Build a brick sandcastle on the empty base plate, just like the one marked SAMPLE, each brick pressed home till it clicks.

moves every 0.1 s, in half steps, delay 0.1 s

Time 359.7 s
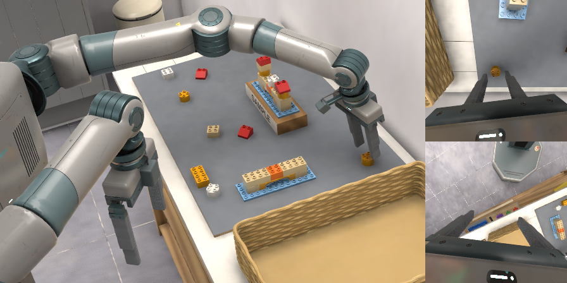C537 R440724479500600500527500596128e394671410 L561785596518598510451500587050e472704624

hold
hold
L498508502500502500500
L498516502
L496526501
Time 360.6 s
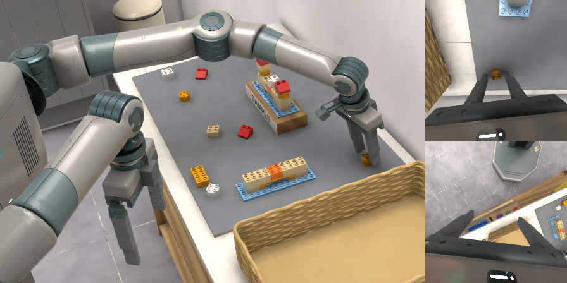C537 R440724479500600500527500596128e394671410 L561790596519598510452500588050e472707624

hold
hold
L496498499500500500460
L496498499500500500460
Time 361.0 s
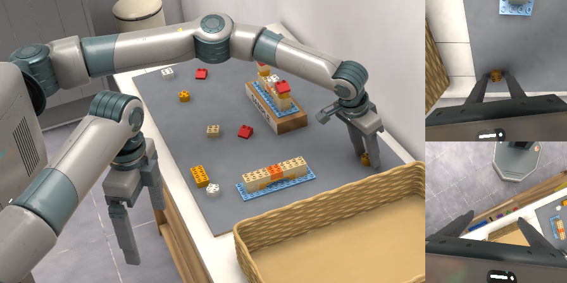C537 R440724479500600500527500596128e394671410 L561792596519598510452500588048e472708624

L496498501500500500467
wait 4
L498498500
hold
hold
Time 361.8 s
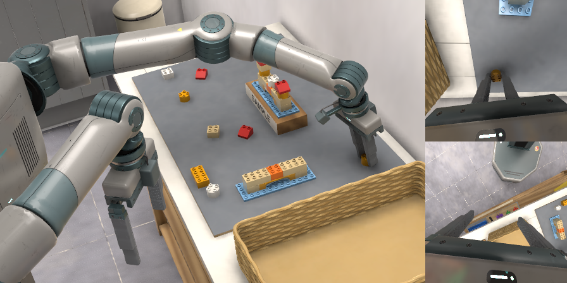C537 R440724479500600500527500596128e394671410 L561792596519598510452500588030e472708624

hold
L492478499
L484458497500502500500
L454442495500506500500e491452545
L420436491500510500500e482438574
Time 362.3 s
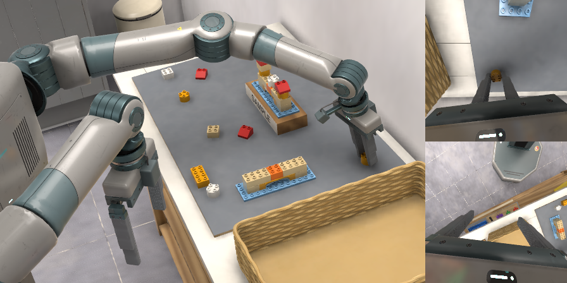C537 R441724479500600500527500596128e394671410 L560789595519598510452500588030e471704627

L391438486500514502500
L371440483500516502500
L363448482499516504500
L363454482500516502500e463456579
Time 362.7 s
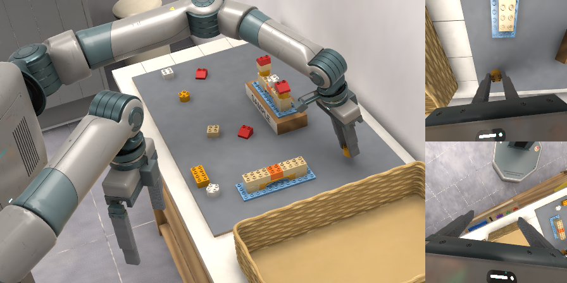C537 R440724479500600500527500596128e394671410 L544779593520598509459500591030e466694643

L371464483500514502500
L383476483500514502500
L403496486499510504500
L425512490499508504500
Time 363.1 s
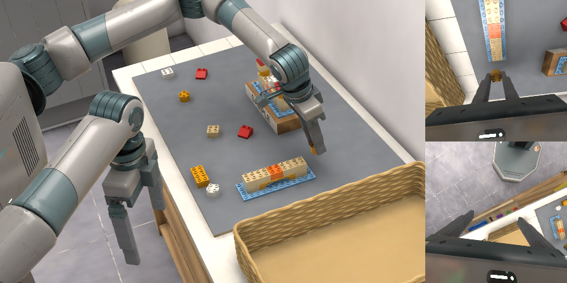C537 R440724479500600500527500596128e394672410 L525774591521598507466500594030e461690653

L450524494
L470526497
L486520500
hold
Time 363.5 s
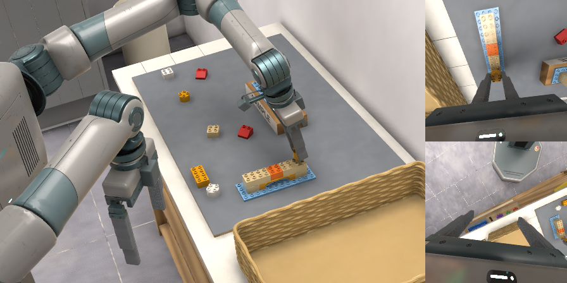C537 R441724479500600500527500596128e394672410 L517777590519598507469500595030e460691656

L496504499
hold
hold
hold
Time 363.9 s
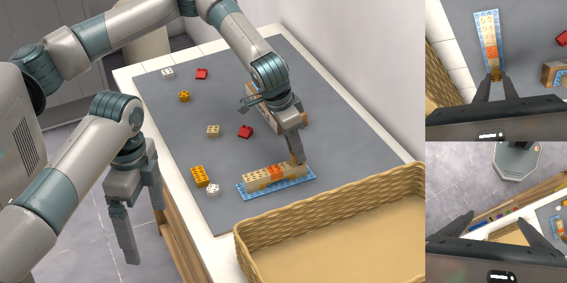C537 R440724479500600500527500596128e394672410 L517779590519598507469500595030e460692656

L498498500500500498500
hold
L498500500
hold
L498504500
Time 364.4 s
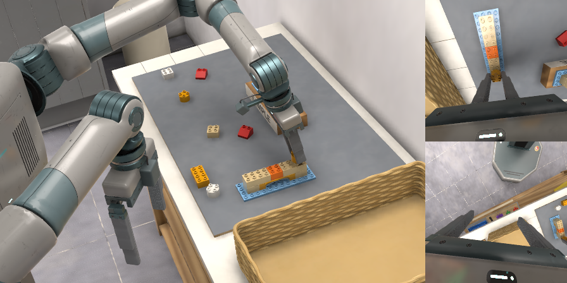C537 R440724479500600500527500596128e394672410 L517779590520598507469500595030e460692656

L498504498
L498508500
L498512500
L498518500e506506491
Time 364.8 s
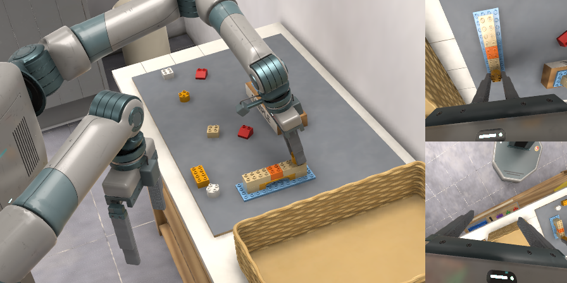C537 R440724479500600500527500596128e394672410 L517780590520598507469500595030e460692656

L498524500
L498524500
hold
hold
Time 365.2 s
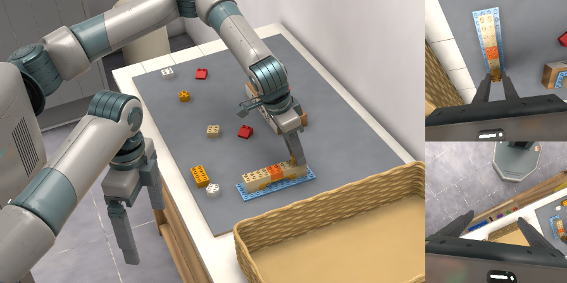C537 R440724479500600500527500596128e394672410 L517780590521598507469500595030e461692655

hold
L498510500
L498502500
L498496500
L498492500
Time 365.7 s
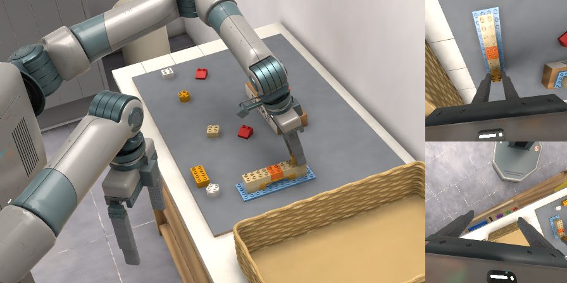C537 R441724479500600500527500596128e394672410 L517780590520598507469500595030e460692655

hold
hold
hold
hold
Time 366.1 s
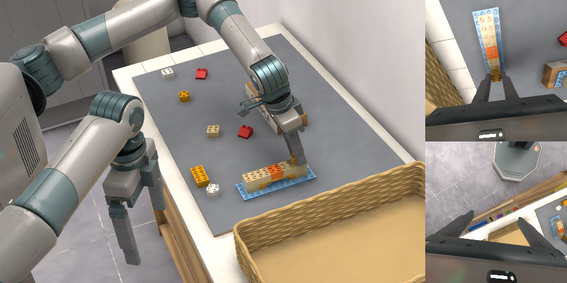C537 R440724479500600500527500596128e394672410 L517780589520598507469500595030e460692655

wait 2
L498500500
L498502500500500500520
L498504500
hold
